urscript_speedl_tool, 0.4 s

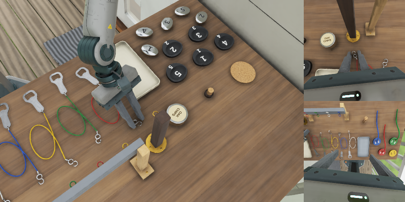R -443 376 83, 0 100 0, -88 0 -48, 128. L -9 712 276, 37 87 -34, -68 0 -73, 26. Camera 1594, 5 90 43, 100 -6 0

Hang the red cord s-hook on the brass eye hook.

speedl(in_tool([0.000, 0.000, 0.000, 0.00, 0.00, 0.00]), a=5) # right
rq_move(0) # right
speedl(in_tool([-0.009, 0.001, 0.012, 0.00, 0.00, 0.00]), a=5) # left
rq_move(203) # left
